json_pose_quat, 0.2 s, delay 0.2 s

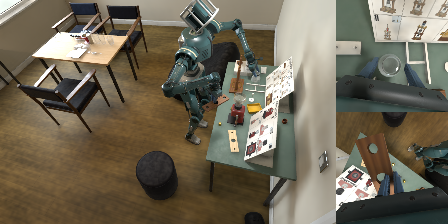R 329 -363 1091, 1 -1 -100, -88 48 -1, 11. L 481 338 827, 50 -1 -86, -1 -100 0, 72. Base. Camera 684 -1340 2224, -41 51 -76, 86 50 -13
{"right": {"position": [0.329, -0.363, 1.091], "rotation": [0.002, -0.509, 0.861, -0.004], "gripper": 0.011}, "left": {"position": [0.481, 0.338, 0.827], "rotation": [0.003, 0.965, -0.006, 0.261], "gripper": 0.072}, "base": [0.000, 0.000, 0.000]}

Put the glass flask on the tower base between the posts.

{"right": {"gripper": 0.000}, "left": {"position": [0.482, 0.338, 0.827], "rotation": [0.005, 0.965, -0.005, 0.263], "gripper": 0.019}}
